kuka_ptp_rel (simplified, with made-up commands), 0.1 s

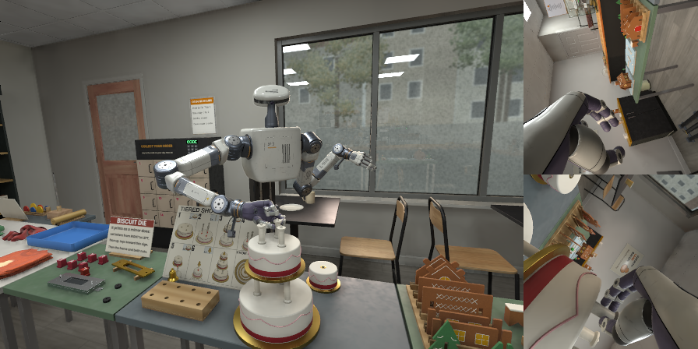R joints 46 71 -69 106 43 12 -61, 612 -258 291, 99 7 -9, -8 100 -2, 11, tips 14 32 124, 24 58 125, 7 58 125, -10 43 56, -22 42 51. L joints -31 5 94 141 87 -74 -94, 199 547 351, 51 72 -47, -84 53 -10, 29, tips 15 -25 124, 24 -69 125, 7 -69 125, -10 -40 66, -21 -39 60. Torso joints 787. Base. Camera 1342 -608 588, -91 38 -16, 39 92 -4

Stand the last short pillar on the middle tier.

R: GRIP(13.5)
R: SET_thumb({thumb_x -0.5, thumb_y -3.7, thumb_z 0.6})
R: SET_index({index_x 0.0, index_y 2.2, index_z 0.6})
R: SET_middle({middle_x -0.1, middle_y 2.6, middle_z 0.5})
L: GRIP(29.4)
